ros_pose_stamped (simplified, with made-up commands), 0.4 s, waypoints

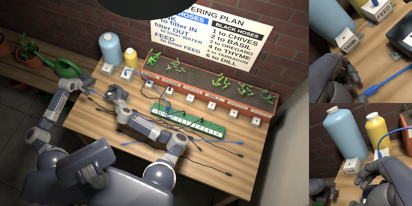R 572 144 966, 30 80 -51, 93 -36 -2, 28, tips 15 25 125, 24 68 125, 7 68 125, -10 40 66, -21 39 60. L 620 278 876, 0 0 -100, -92 39 0, 10, tips 17 -29 106, 18 -65 108, 6 -43 74, -10 -40 66, -22 -39 60. Base. Camera -111 -236 2372, 42 7 -91, 14 -99 -2
right_pose: {position: {x: 0.5717, y: 0.1442, z: 0.9662}, orientation: {x: -0.720, y: -0.488, z: -0.401, w: 0.287}}
right_gripper: {position: 0.0275}
right_thumb: {thumb_x: 0.0149, thumb_y: 0.0253, thumb_z: 0.1246}
right_index: {index_x: 0.0235, index_y: 0.0678, index_z: 0.1251}
right_middle: {middle_x: 0.0068, middle_y: 0.0678, middle_z: 0.1254}
right_ring: {ring_x: -0.0101, ring_y: 0.0401, ring_z: 0.0660}
right_little: {little_x: -0.0211, little_y: 0.0387, little_z: 0.0599}
left_pose: {position: {x: 0.6200, y: 0.2783, z: 0.8758}, orientation: {x: 0.550, y: -0.835, z: 0.002, w: 0.000}}
left_gripper: {position: 0.0104}
left_thumb: {thumb_x: 0.0172, thumb_y: -0.0287, thumb_z: 0.1061}
left_index: {index_x: 0.0177, index_y: -0.0649, index_z: 0.1075}
left_middle: {middle_x: 0.0064, middle_y: -0.0432, middle_z: 0.0739}
left_ring: {ring_x: -0.0101, ring_y: -0.0402, ring_z: 0.0659}
left_little: {little_x: -0.0216, little_y: -0.0391, little_z: 0.0597}
base: {forward: 0.0000, left: 0.0000, turn_left: 0.000}

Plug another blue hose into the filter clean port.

right_pose: {position: {x: 0.5718, y: 0.1439, z: 0.9663}, orientation: {x: -0.720, y: -0.488, z: -0.401, w: 0.286}}
right_gripper: {position: 0.0273}
right_thumb: {thumb_x: 0.0151, thumb_y: 0.0257, thumb_z: 0.1246}
right_index: {index_x: 0.0235, index_y: 0.0679, index_z: 0.1251}
right_middle: {middle_x: 0.0068, middle_y: 0.0678, middle_z: 0.1253}
right_ring: {ring_x: -0.0101, ring_y: 0.0401, ring_z: 0.0658}
right_little: {little_x: -0.0208, little_y: 0.0387, little_z: 0.0599}
left_pose: {position: {x: 0.6184, y: 0.2787, z: 0.8445}, orientation: {x: 0.554, y: -0.833, z: 0.002, w: 0.001}}
left_gripper: {position: 0.0102}
left_thumb: {thumb_x: 0.0173, thumb_y: -0.0279, thumb_z: 0.1059}
left_index: {index_x: 0.0177, index_y: -0.0647, index_z: 0.1077}
left_middle: {middle_x: 0.0064, middle_y: -0.0433, middle_z: 0.0741}
left_ring: {ring_x: -0.0101, ring_y: -0.0402, ring_z: 0.0660}
left_little: {little_x: -0.0212, little_y: -0.0393, little_z: 0.0592}
base: {forward: -0.0001, left: 0.0001, turn_left: 0.000}
